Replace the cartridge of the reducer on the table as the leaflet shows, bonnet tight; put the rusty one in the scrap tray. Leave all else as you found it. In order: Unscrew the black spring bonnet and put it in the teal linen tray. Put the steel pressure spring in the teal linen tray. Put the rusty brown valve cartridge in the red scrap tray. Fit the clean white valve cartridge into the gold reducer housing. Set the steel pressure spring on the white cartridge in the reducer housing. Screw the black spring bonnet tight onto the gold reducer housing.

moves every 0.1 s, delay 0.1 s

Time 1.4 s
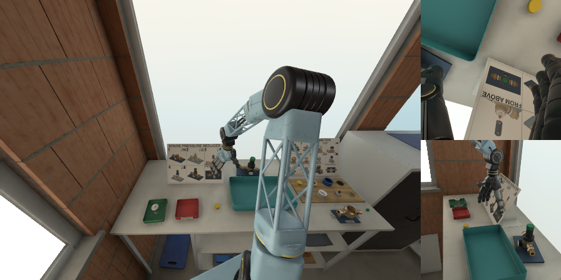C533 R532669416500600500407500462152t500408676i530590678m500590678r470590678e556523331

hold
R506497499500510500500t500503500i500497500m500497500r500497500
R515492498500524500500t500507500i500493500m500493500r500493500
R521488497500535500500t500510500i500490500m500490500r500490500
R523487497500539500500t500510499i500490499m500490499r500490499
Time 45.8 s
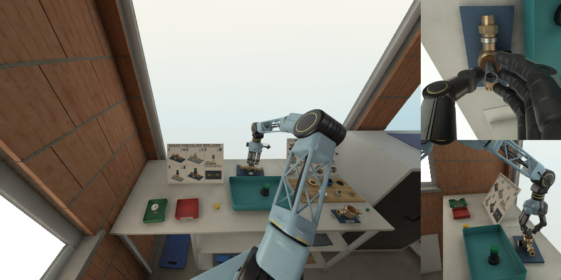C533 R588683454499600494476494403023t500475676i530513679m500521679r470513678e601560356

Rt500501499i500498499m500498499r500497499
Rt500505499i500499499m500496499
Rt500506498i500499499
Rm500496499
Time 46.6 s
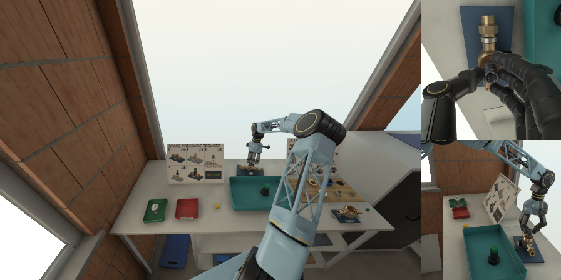C533 R588683454499600494476494403020t500477675i530508677m500521679r470508678e601560356

R499473496
R493474480
R488487463
R486498453
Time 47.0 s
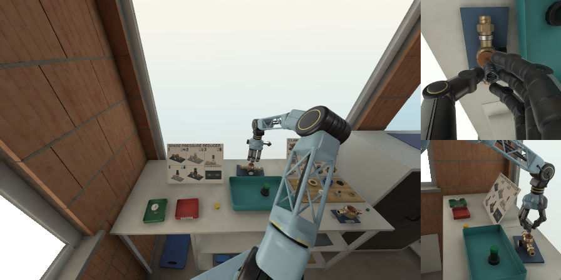C533 R586675448499600494476494403020t500477675i530508677m500521679r470508677e599551348

R484506449
R484511448
R484511448
R484511449
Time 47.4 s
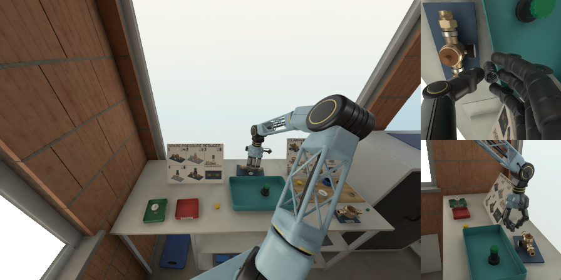C533 R579677427499600495476495403020t500477675i530508677m500521679r470508678e597540336

R484514451
R486524456499500500500
R489534464
R493538477
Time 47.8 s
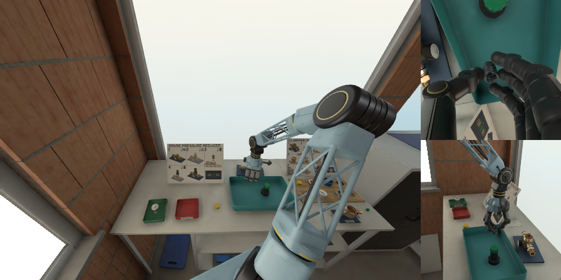C533 R573686407499600495476495403020t500477675i530508677m500521679r470508678e594535332

R497535489
R499521496
hold
R500499500
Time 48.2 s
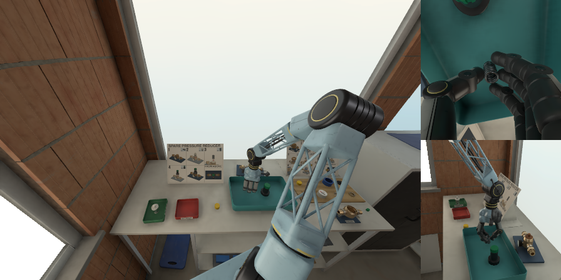C534 R571698402499600494476494403020t500477675i530508677m500521679r470508678e595539336

hold
hold
hold
R500507501498500500500
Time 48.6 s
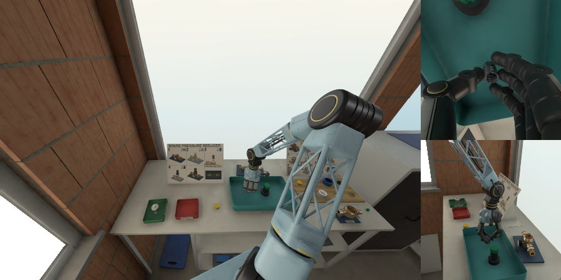C533 R572697402499600494476494403020t500477675i530508677m500521679r470508678e595539336

R500515501496500501500
R500515501
R500510500t500503500m500495499
R499504500t500501500m500498500
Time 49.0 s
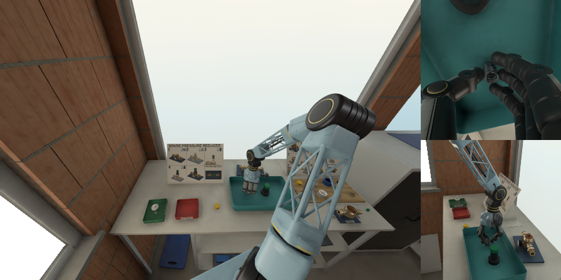C534 R571703402498600490477490403020t500477675i530508677m500521679r470508678e597543341

R499502500t500499500m500501500
R500501500499500500500i500501500r500501500
Rt500499500i500502500m500501500r500502500
R500499499t500498500m500501500
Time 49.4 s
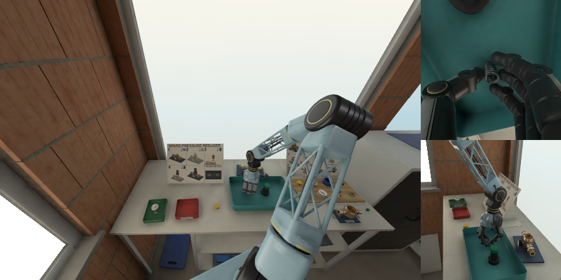C533 R572703402498599490477489403023t500476676i530509677m500522679r470509678e597544342

R500499499t500496500i500504500m500503500r500504500
Rt500493499i500509500m500506499r500509500
R499500501t500490500i500516501m500508499r500516500
Rt500491500i500517501m500507499r500517500
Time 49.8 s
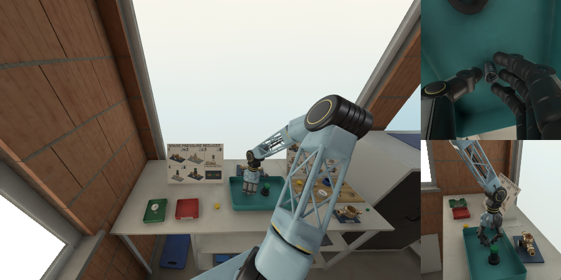C533 R572703402498599490477489403031t500472675i530515677m500526679r470515677e597544341

R500500500m500504500r500513501
Rt500498500m500501500
Rt500501500i500503500
R500497500t500502500r500501500
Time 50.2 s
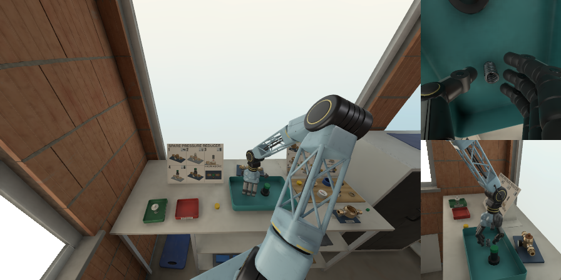C533 R571703402498599490477489403043t500465676i530529678m500531678r470530678e597544341

R500486501t500502500
R501474504i500498500m500498500r500498500
R505468516501500500500t500504500i500495500m500495500r500495500
R509468530t500505500m500495500
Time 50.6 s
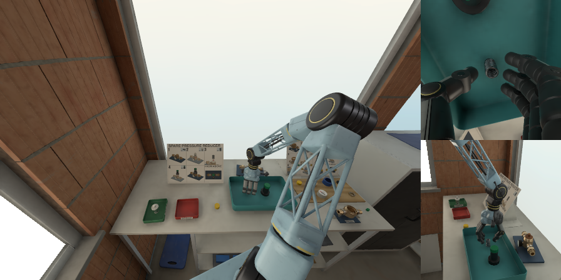C533 R572696404498599490477490403040t500467676i530530678m500530678r470529678e596540337

R512473539r500497500
R514476544501500500500t500502500
R514478546t500504499i500497499m500497499r500497499
R514479546t500499500i500499500m500499500r500499500
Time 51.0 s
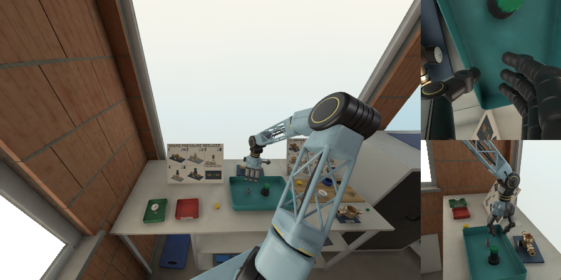C533 R577684421498600491476491403032t500471676i530526678m500526678r470526678e598543340

R514479546502500500500t500501500i500501500r500501500
R515479545i500501500m500501500r500501500
R515480545502500499500i500501500r500501500
R513485545502500499500e502520520
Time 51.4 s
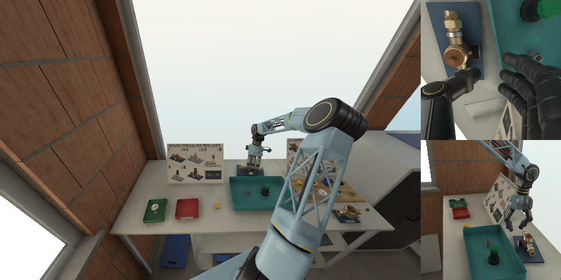C533 R583675441498600493476492403030t500472675i530525678m500525678r470525678e599549347

R510500534e504520519
R507513521e503518516
R503513510
R501505503501500499500
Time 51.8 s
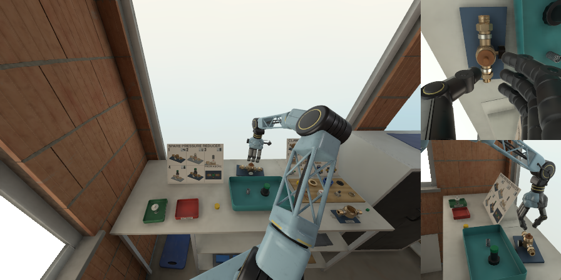C534 R587677454498600494476493403030t500472675i530525678m500525678r470525678e600557354

hold
hold
R500511500
R500522500
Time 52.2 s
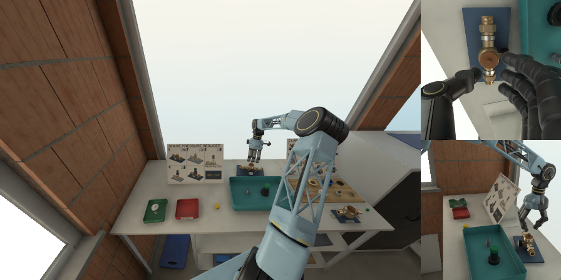C533 R587677454499600494476494403030t500472675i530525678m500525678r470525678e600558354

R500527500
R500524501
R500514500501500500500
hold
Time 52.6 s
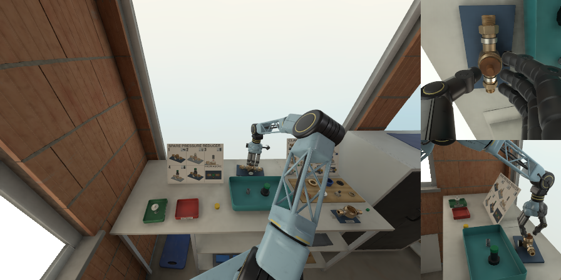C533 R587687454499600494477494403030t500472675i530526678m500525678r470525678e601562357

hold
Ri500499500m500499500r500499500
Rt500504500i500496500m500496500r500495500
hold
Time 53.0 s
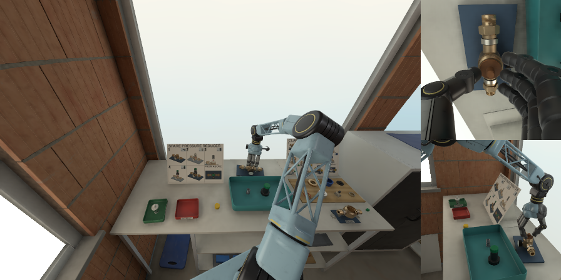C533 R587688454499600495476495403029t500472675i530525678m500525678r470525678e601562357

Ri500496500m500496500r500495500
Rt500504500i500496500m500496500r500495500
Rt500504500i500496500m500496500r500495500
Ri500496500m500496500r500495500
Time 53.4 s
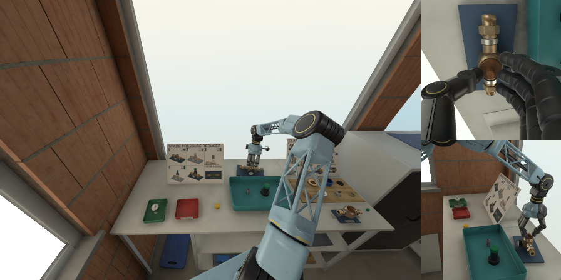C533 R587688454499600495476495403020t500477675i530520678m500520678r470519678e601562357

Rt500504500i500496500m500496500r500495500
Rt500504500i500496500m500496500r500495500
Ri500496500m500496500r500495500
Rt500499500i500496500m500501500r500495500
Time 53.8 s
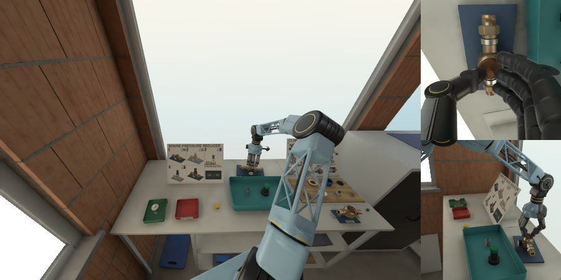C533 R587688454499600495476495403013t500481675i530515678m500517678r470513678e601562357

Ri500496500r500495500
Ri500496500r500496500
Ri500496500
Ri500495500
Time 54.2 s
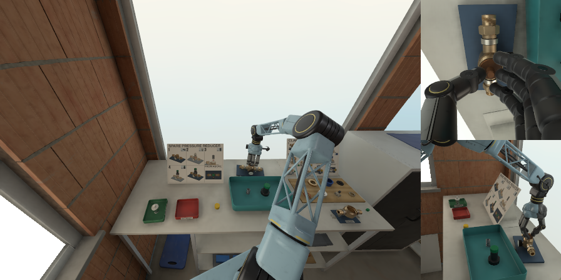C533 R587688454499600495476495403015t500480675i530511678m500518678r470508678e601562357

Rt500501500i500500499m500499500
Rt500505499i500500499m500497499r500498499
Rt500502500i500498500m500497500r500499500
Rt500499500i500501501m500499500
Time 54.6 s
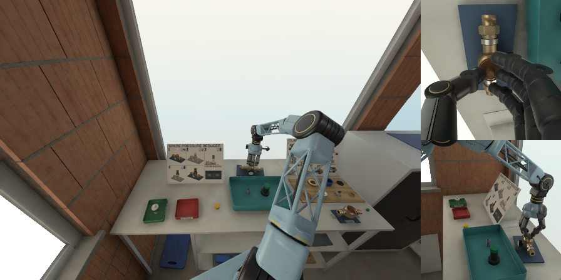C533 R587688454499600495476495403013t500481675i530509677m500517678r470506678e601562357

Rt500501500m500498500r500499500
Rt500503499i500500499m500498499r500498499
hold
Rt500504499m500497499
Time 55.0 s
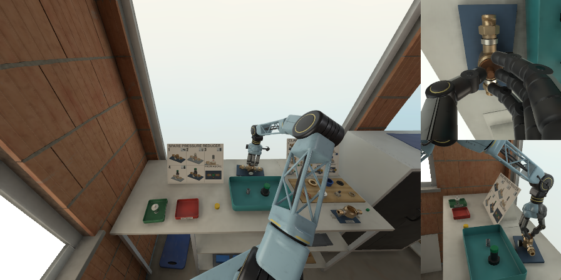C533 R587688454499600495476495403012t500481675i530508677m500517678r470505677e601562357

Ri500499500r500499500
hold
R500498500m500496499
R500485500r500499500
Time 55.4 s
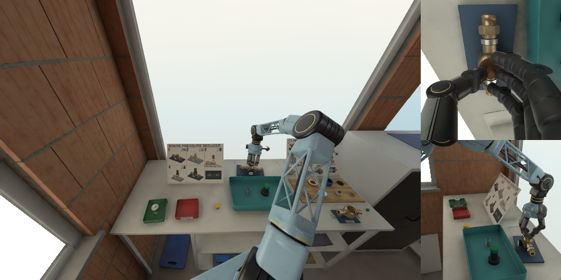C533 R587687454499600495476495403012t500482675i530507677m500517678r470504677e601562357

R499470499
R494459494
R487459487
R475476476
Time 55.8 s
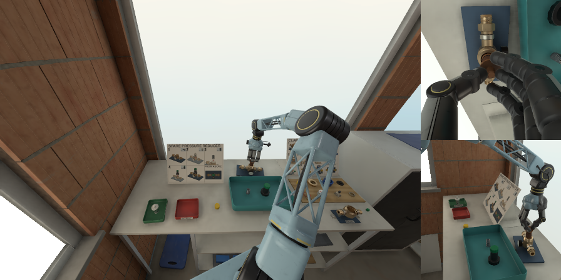C533 R585673451499600495476495403012t500482675i530507677m500517678r470503677e598553351

R466496465
R462506461
R461507461
R461507461e488482485
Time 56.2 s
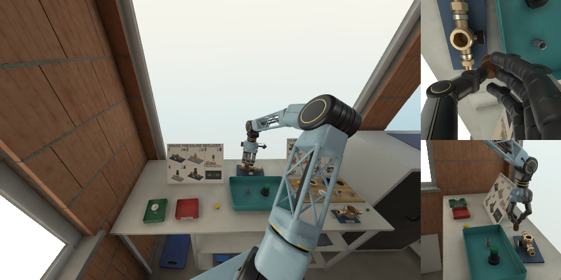C533 R570673436499600496476496403012t500482675i530507677m500517678r470503677e592542343

R461507461
R461506462
R459506463m500495498
R457507464
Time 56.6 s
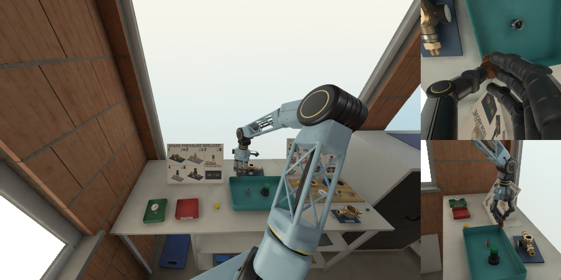C533 R553676419499600496476496403012t500482675i530507677m500517678r470503677e585534337

R456507465
R456506467
R455507468499500500500
R454507470
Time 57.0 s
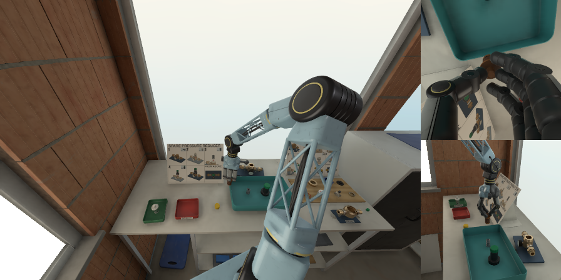C533 R534679405499600495476495403011t500482675i530507677m500517678r470503677e575529335

R454507471
R453506471
R452506472
R452507473
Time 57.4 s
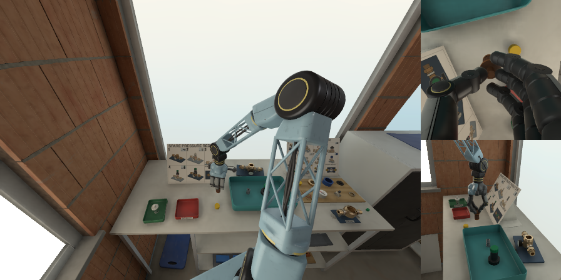C533 R511682391500600495476495403011t500482675i530507677m500517678r470503677e564527335

R451507474
R451506475
R450506476
R450507477
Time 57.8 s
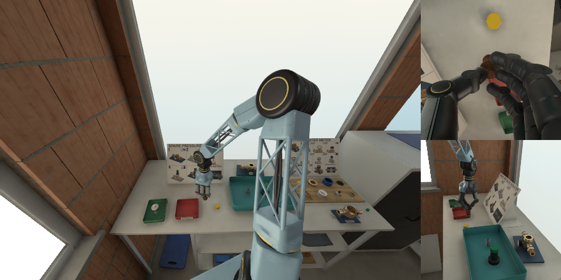C533 R493684381500600495476495403011t500482675i530507677m500517678r470503677e552527338

R452507477
R457505479
R466504483
R481502491
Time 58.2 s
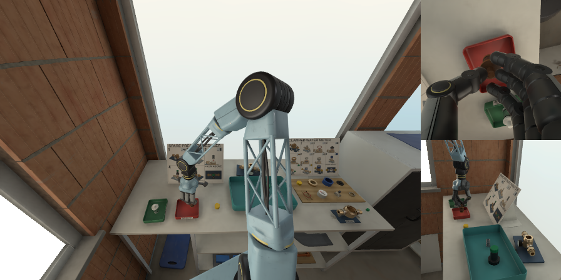C533 R475687372500600495477495403011t500482675i530507677m500517678r470503677e540528341

R494501498
hold
hold
R500509501499500501500
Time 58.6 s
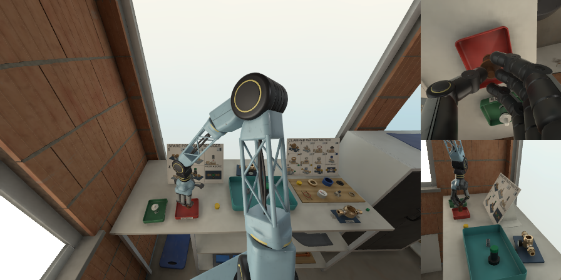C533 R473687372499600495477495403011t500482675i530507677m500517678r470503677e539529341

R500518502498500501500
R501520503
R500515501m500497499
R500508499t500501500m500499500
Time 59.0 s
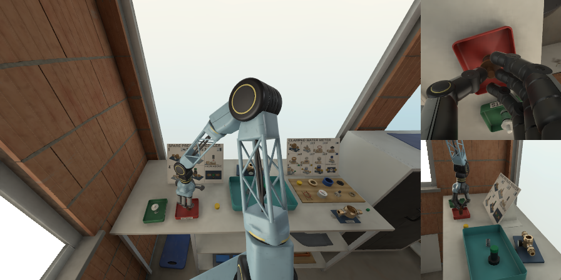C534 R473695372498600493477493403011t500482675i530507677m500517678r470503677e538533348

Rt500499500m500501500
Ri500501500r500501500
Rt500498500i500502500m500501500r500502500
Rt500498500m500501500
Rt500496500i500504500m500503500r500504500
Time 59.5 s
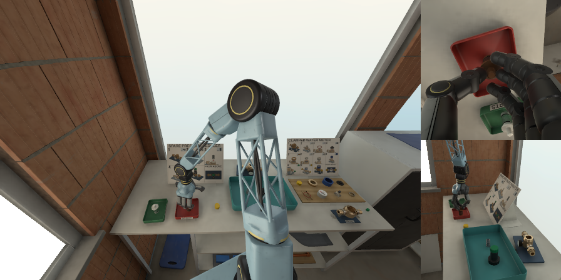C533 R473695372498600493477493403015t500481675i530509677m500519678r470505677e537534348

Rt500493500i500510500m500506499r500509500
Rt500490500i500515501m500509500r500516501
Ri500513501m500507500r500517501
R499492500t500496500m500503500r500513501
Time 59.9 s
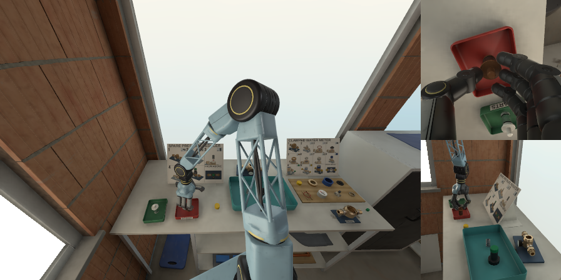C533 R473695372498600493477493403031t500472675i530522678m500526678r470518678e537534348

R497482500t500499500m500499500
R485478499t500501500
R469483498i500501500
R456490497
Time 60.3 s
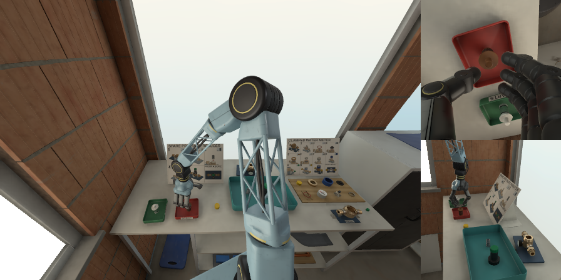C533 R466688372498600493477493403031t500471676i530525678m500526678r470525678e536531345

R452495497
R452496497501500500500
R452497497
R452496497
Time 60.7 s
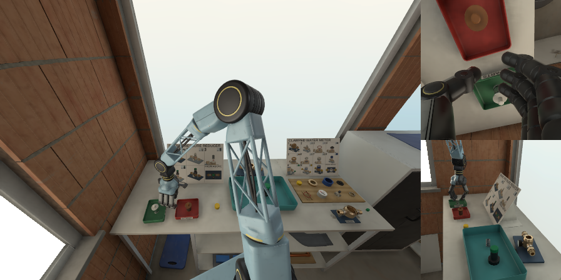C533 R443686370499600494477494403031t500472676i530525678m500526678r470525678e524535348

R453497497
R458497498501500500500
R465497497
R478498498
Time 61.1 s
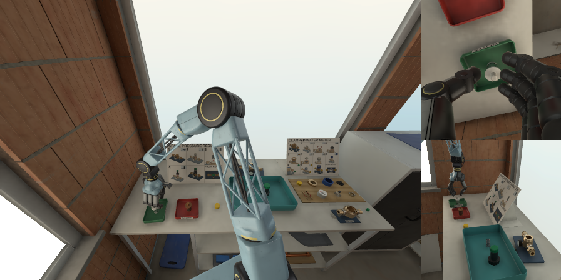C533 R428685369500600494476495403031t500472676i530525678m500526678r470525678e513540350

R491499500
hold
hold
R499501499
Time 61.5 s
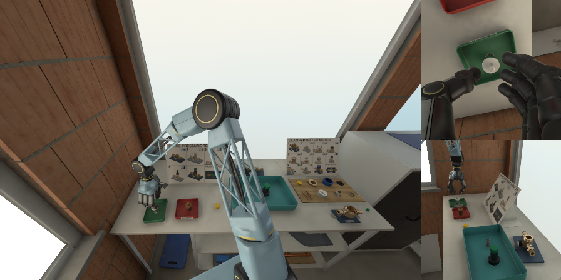C533 R425684369499600495476495403031t500472676i530525678m500526678r470525678e511540350

R495510500
R491520500
R492525500
R497524500
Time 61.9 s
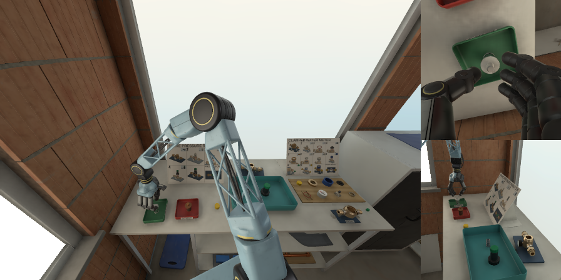C533 R423693369499600494476494403031t500472676i530525678m500526678r470525678e507545353

R500514500
R501505500
hold
Rt500501500i500499500m500498500r500498500
